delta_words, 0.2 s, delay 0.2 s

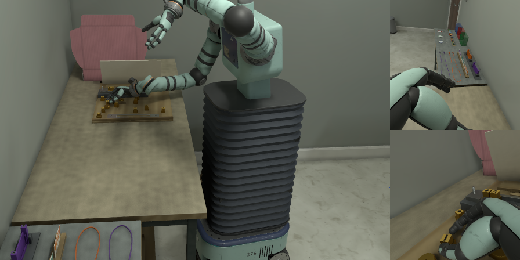R -376 827 1881, -73 52 -44, -51 0 86, 9, tips 13 24 104, 13 55 105, 6 36 62. L -151 402 1439, -78 63 -4, -24 -24 94, 81, tips 13 10 103, 18 -89 104, 3 -89 105. Base. Camera 860, 1 46 89, 100 -2 0

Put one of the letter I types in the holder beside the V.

R left 3 down 3 near 2 tipaway 0 close 9t500506500i500493500m500500499 L right 0 B500500500
